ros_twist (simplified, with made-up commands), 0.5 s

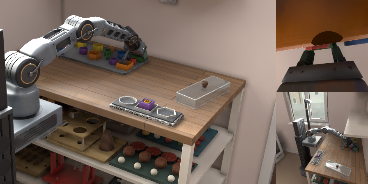R 812 -91 37, 72 4 -70, -6 100 0, 52. Base. Camera -1087 -1094 827, 80 42 -42, 49 -87 7

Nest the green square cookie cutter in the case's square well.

twist: {linear: {x: -0.017, y: -0.009, z: 0.074}, angular: {x: 0.00, y: 0.00, z: 0.00}}
gripper: {position: 0.046}
cmd_vel: {linear: {x: 0.000, y: 0.000}, angular: {z: 0.000}}
